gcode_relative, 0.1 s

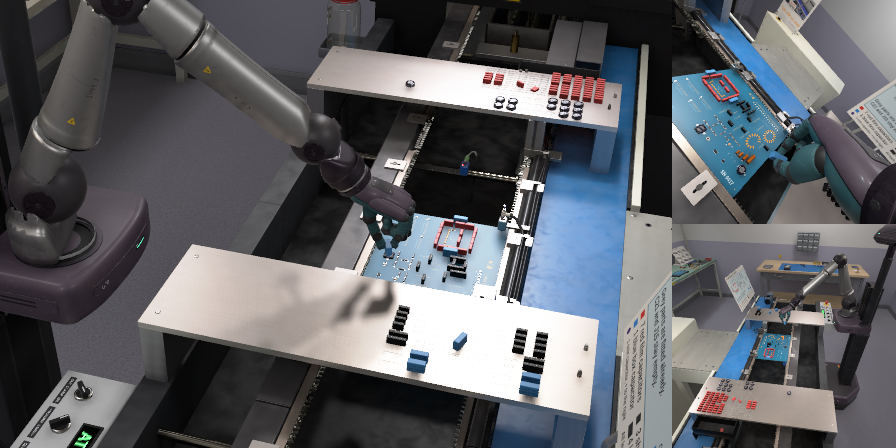R 559 181 282, 3 2 -100, 94 34 3, 0, tips 15 36 125, 16 56 126, 6 44 67, -10 41 60, -22 40 54. Base. Camera 826 -1076 1196, -22 79 -57, 96 28 1

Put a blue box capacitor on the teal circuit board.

G91 G1 X-1.3 Y7.6 Z-8.3 A0.1 B-0.2 C-3.7 S0.0
